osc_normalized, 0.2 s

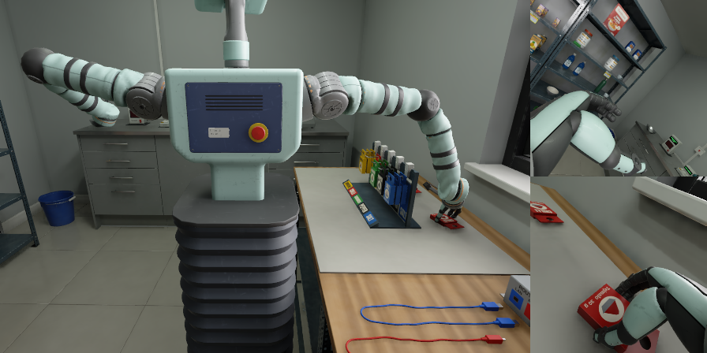R 182 -724 22, 34 12 -93, 42 -91 3, 52, tips 13 7 104, 17 72 105, 3 70 105. L 459 596 392, 100 0 -1, 0 -100 -1, 65, tips 13 0 104, 18 -78 105, 3 -78 105. Base. Camera -848 -76 538, 94 0 -33, 0 -100 0

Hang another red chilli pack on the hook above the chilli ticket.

[0.002, 0.000, 0.040, 0.000, 0.000, 0.000, 0.09, 0.000, 0.000, 0.000, 0.000, 0.000, 0.000, 0.000, 0.000, 0.000, 0.002, 0.000, -0.001, 0.000, 0.000, 0.000, -0.63, 0.000, 0.000, 0.000, 0.000, 0.000, 0.000, 0.000, 0.000, 0.000, 0.000, 0.000, 0.000]
